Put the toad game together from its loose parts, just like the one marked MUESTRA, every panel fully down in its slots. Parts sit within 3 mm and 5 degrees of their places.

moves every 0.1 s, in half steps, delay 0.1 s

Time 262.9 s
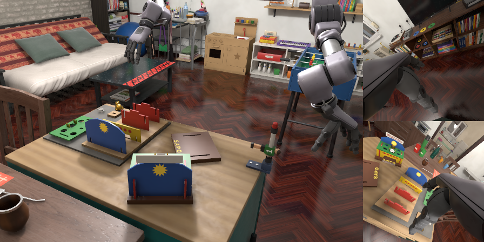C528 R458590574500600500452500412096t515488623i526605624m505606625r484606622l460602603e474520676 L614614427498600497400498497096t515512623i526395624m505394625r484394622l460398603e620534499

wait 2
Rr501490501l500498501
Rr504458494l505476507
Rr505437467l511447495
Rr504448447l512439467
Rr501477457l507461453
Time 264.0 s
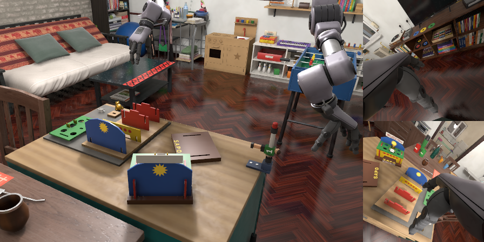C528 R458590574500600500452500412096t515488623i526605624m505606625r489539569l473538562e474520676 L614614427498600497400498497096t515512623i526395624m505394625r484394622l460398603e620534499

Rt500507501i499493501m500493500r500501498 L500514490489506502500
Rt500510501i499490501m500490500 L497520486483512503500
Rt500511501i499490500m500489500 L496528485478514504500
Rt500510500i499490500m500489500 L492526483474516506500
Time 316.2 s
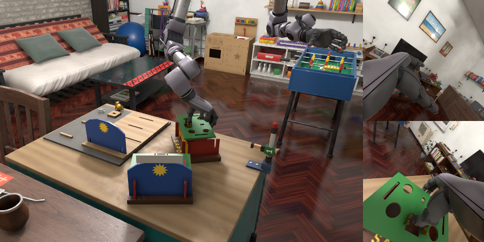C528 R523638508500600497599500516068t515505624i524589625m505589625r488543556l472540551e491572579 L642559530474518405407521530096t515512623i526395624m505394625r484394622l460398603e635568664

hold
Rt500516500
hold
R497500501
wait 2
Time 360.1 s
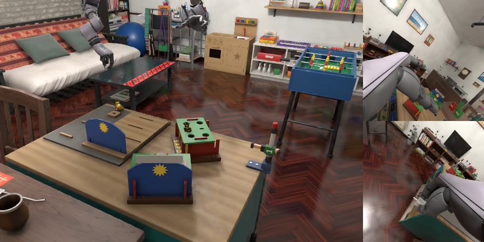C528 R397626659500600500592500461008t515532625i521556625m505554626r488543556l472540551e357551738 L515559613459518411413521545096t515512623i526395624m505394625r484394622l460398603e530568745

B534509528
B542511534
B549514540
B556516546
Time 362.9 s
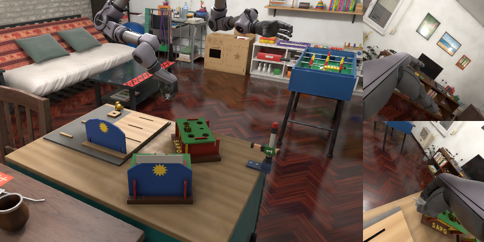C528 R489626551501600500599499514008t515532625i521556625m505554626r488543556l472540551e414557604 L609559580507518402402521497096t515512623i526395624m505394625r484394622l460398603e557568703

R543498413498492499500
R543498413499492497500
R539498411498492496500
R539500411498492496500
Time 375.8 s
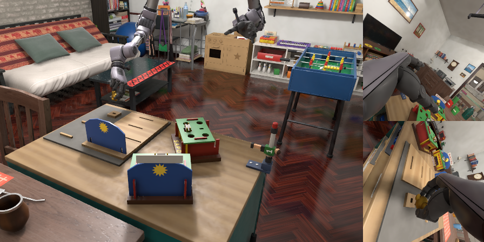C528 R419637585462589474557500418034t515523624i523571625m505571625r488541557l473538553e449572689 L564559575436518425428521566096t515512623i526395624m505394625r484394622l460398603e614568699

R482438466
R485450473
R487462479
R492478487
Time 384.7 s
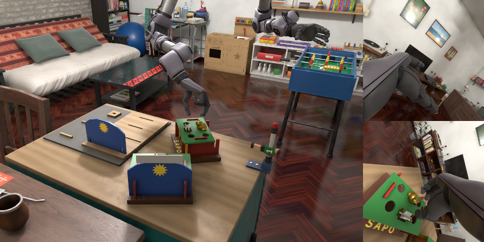C528 R515626510499590456600501500038t515522624i524582625m505569626r489540566l473538560e471568605 L639559560482518403405521522096t515512623i526395624m505394625r484394622l460398603e621568693

R447490493499536502500t500502500m500496500
R448492494499536502500t500503500
R450494495499536502500t500502499i500497500m500498499
R451496493499536502500t500499500i500499500m500499500
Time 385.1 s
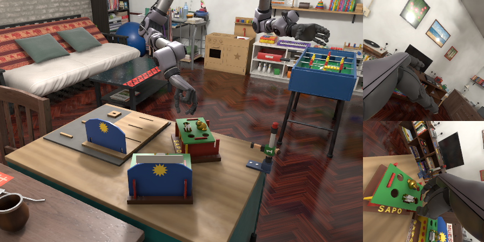C528 R502623508485589458595502470028t515529624i524582625m505563625r489540566l473538560e463564610 L639559560482518403405521522096t515512623i526395624m505394625r484394622l460398603e621568693

R454498493499536502500t500501500i500496500
R456498494497536501500i499493500
R456496494497536501500i499490500
R455498496499536502500i499489500
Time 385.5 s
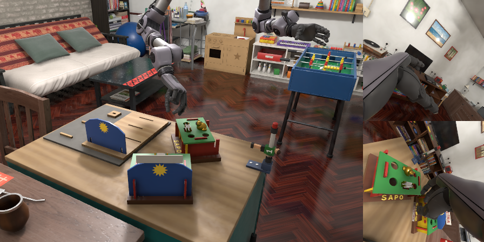C528 R491622506474589463583501445024t515531624i523576625m505562625r489540566l473538560e461563613 L639559560482518403405521522096t515512623i526395624m505394625r484394622l460398603e621568693

R454498493499536502500i499489500
R457496492499536502500t500504499i500499500m500498499
R454496493499536502500t501513497i500498499m500494498r500500497l500500497
R454498493499536502500t500499500i500498500m500501500r500500501l500499500
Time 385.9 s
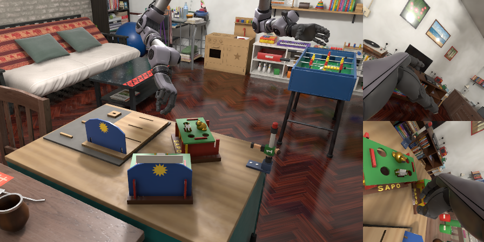C528 R481621505464589471565501424016t515533624i522567625m505561625r489540566l473538559e460562613 L639559560482518403405521522096t515512623i526395624m505394625r484394622l460398603e621568693

R457498492499536502500t500499500i500497500m500501500r500500501
R457496492499536502500t499492502i500497501m500504501l500500502
R456496494499536502500
R454498493499536502500i500499500
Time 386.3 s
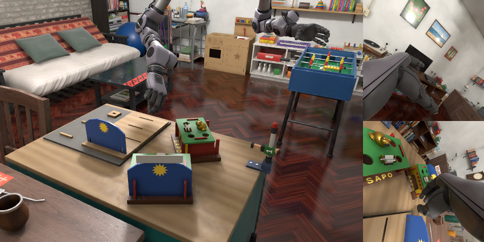C528 R470621504457589481542501409016t515532624i522564626m505562625r489540566l473537560e460562611 L639559560482518403405521522096t515512623i526395624m505394625r484394622l460398603e621568693

R454498493499536502500t500499500
R454496493499536502500
R452496492501536503500
R451496491501536503500
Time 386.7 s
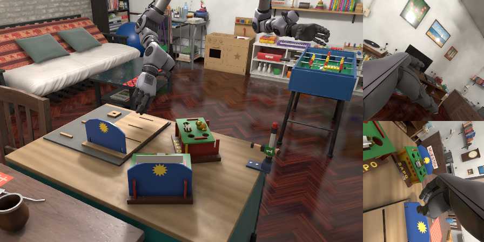C528 R461620503454588492519501402017t515531624i522563625m505563625r489540566l473538560e460562608 L639559560482518403405521522096t515512623i526395624m505394625r484394622l460398603e621568693

R451496491499536502500
R450498492499536502500
R447498493499534502500
R444498490499536502500
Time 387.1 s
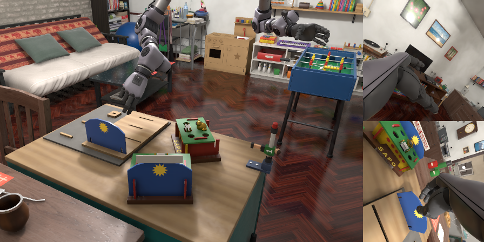C528 R449620501453588506488500401017t515531624i522563625m505563625r489540566l473538560e461561601 L639559560482518403405521522096t515512623i526395624m505394625r484394622l460398603e621568693

R441502491501536503500
R441504491501534503500
R441508491499530502500
R447514493499526502500
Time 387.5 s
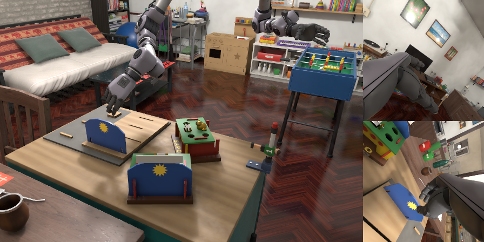C528 R436620499455588518462500407017t515531624i522563625m505563625r489540566l473538560e462560592 L639559560482518403405521522096t515512623i526395624m505394625r484394622l460398603e621568693

R460524495500516500500
R473528496
R487520501
R497506501
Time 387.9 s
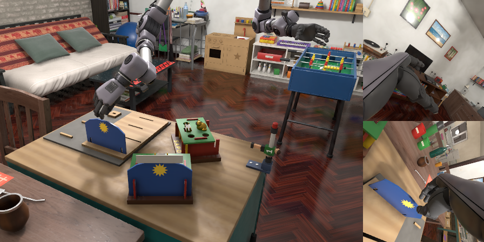C528 R428625499458588523453500412018t515531624i522563625m505563625r489540566l473538560e465560588 L639559560482518403405521522096t515512623i526395624m505394625r484394622l460398603e621568693

R500500500499500502500
R500500500
hold
R500502500
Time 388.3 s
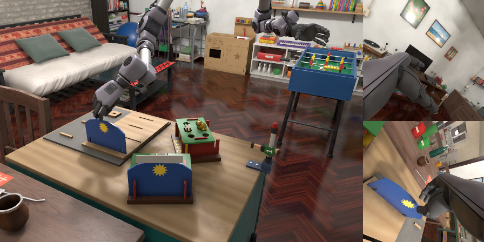C528 R428625499457587522453499412018t515531624i522563625m505563625r489540566l473538560e465560588 L639559560482518403405521522096t515512623i526395624m505394625r484394622l460398603e621568693

R500514500
R500528500
R500534500
R500536500
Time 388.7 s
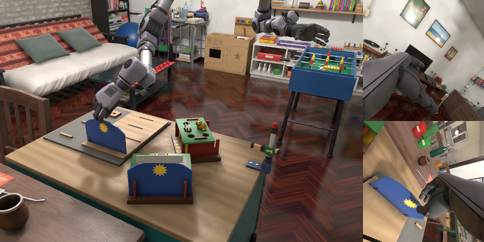C528 R428629498457587522453499412018t515531624i522563625m505563625r489540566l473538560e468562586 L639559560482518403405521522096t515512623i526395624m505394625r484394622l460398603e621568693

R500532500
R500522500
hold
R500502500
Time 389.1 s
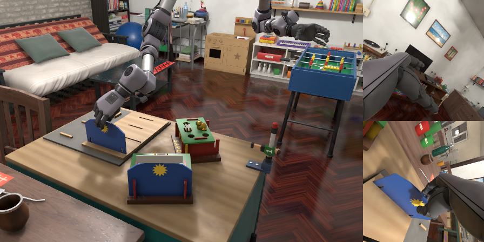C528 R427635499457587522453500412018t515531624i522563625m505563625r489540566l473538560e471563584 L639559560482518403405521522096t515512623i526395624m505394625r484394622l460398603e621568693

hold
Rt500501500i500498500m500498500
Rt500505500i500495500m500495500
hold
Rt500504500i500495500m500495500
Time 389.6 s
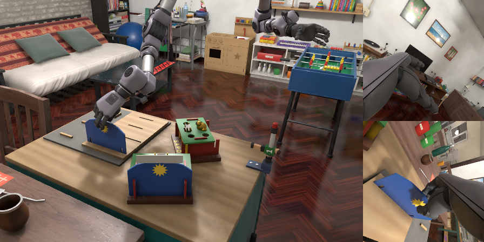C528 R427635499457587522453499412012t515533624i522560625m505560625r489540566l473538560e471563584 L639559560482518403405521522096t515512623i526395624m505394625r484394622l460398603e621568693

Rt500504500i500495500m500495500
Rt500504500i500495500m500495500
Rt500504500i499494500m500495500
Rt500503499i500498499m500499499
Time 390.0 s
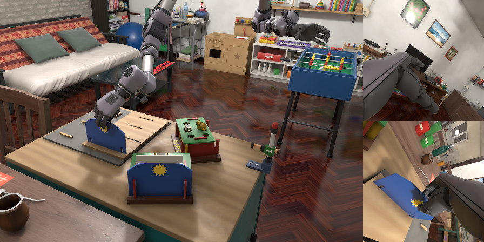C528 R428635498457587522453499412004t515536625i521555626m505555626r489540566l473538560e471563584 L639559560482518403405521522096t515512623i526395624m505394625r484394622l460398603e621568693

Rt501509497i500497498m500497498r500500498l500500498
Rt502514494i500495497m500495496r500500497
Rt502514495m500494497l500500497
R500492500t501514495i499492497m500493496r500500497
